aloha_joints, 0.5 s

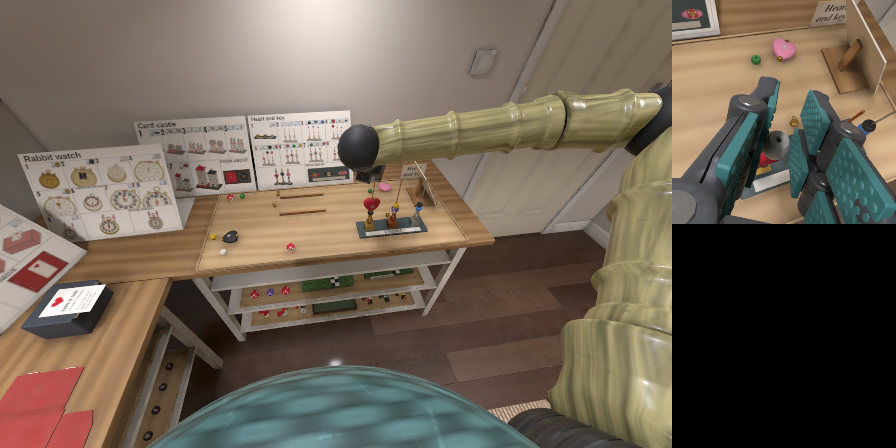R joints 115 45 71 127 58 95 111, 716 -194 261, 65 -36 -67, -50 -87 -1, 19. Torso joints 575. Base. Head -7 45. Camera 131 -11 651, 70 -9 -71, -12 -99 0
[2.003, 0.784, 1.236, 2.214, 1.012, 1.652, 1.929, 0.17, 0.575, 0.000, 0.000, 0.000, -0.123, 0.786]

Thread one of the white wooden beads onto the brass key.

[2.009, 0.755, 1.248, 2.232, 1.037, 1.680, 1.965, 0.12, 0.575, 0.000, 0.000, 0.000, -0.124, 0.785]
